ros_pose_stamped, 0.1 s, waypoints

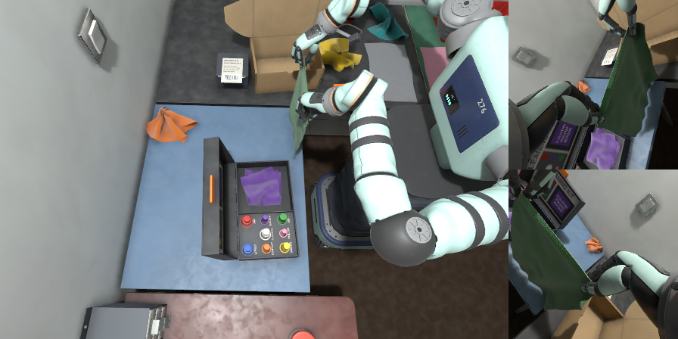R 441 -227 242, 0 1 -100, 98 20 0, 0, tips 15 31 106, 19 42 106, 3 41 105. L 442 -39 243, 0 0 -100, -85 53 0, 0, tips 13 -32 105, 18 -40 105, 4 -41 106. Base. Camera 600 379 870, -2 -39 -92, -100 1 2
right_pose: {position: {x: 0.4412, y: -0.2269, z: 0.2422}, orientation: {x: -0.632, y: -0.775, z: -0.003, w: 0.002}}
right_gripper: {position: 0.0000}
right_thumb: {thumb_x: 0.0151, thumb_y: 0.0307, thumb_z: 0.1057}
right_index: {index_x: 0.0188, index_y: 0.0422, index_z: 0.1056}
right_middle: {middle_x: 0.0031, middle_y: 0.0411, middle_z: 0.1051}
left_pose: {position: {x: 0.4416, y: -0.0389, z: 0.2425}, orientation: {x: -0.486, y: 0.874, z: 0.000, w: 0.000}}
left_gripper: {position: 0.0000}
left_thumb: {thumb_x: 0.0129, thumb_y: -0.0323, thumb_z: 0.1054}
left_index: {index_x: 0.0181, index_y: -0.0403, index_z: 0.1049}
left_middle: {middle_x: 0.0039, middle_y: -0.0411, middle_z: 0.1062}
base: {forward: 0.0000, left: 0.0000, turn_left: 0.000}

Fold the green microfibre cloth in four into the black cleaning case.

right_pose: {position: {x: 0.4415, y: -0.2280, z: 0.2423}, orientation: {x: -0.629, y: -0.777, z: -0.002, w: 0.001}}
right_thumb: {thumb_x: 0.0132, thumb_y: 0.0360, thumb_z: 0.1042}
right_index: {index_x: 0.0170, index_y: 0.0361, index_z: 0.1034}
right_middle: {middle_x: 0.0032, middle_y: 0.0413, middle_z: 0.1043}
left_pose: {position: {x: 0.4421, y: -0.0382, z: 0.2416}, orientation: {x: -0.485, y: 0.874, z: 0.001, w: 0.000}}
left_thumb: {thumb_x: 0.0154, thumb_y: -0.0610, thumb_z: 0.0922}
left_index: {index_x: 0.0152, index_y: -0.0228, index_z: 0.0957}
left_middle: {middle_x: 0.0042, middle_y: -0.0302, middle_z: 0.1000}
base: {forward: -0.0003, left: 0.0000, turn_left: 0.000}
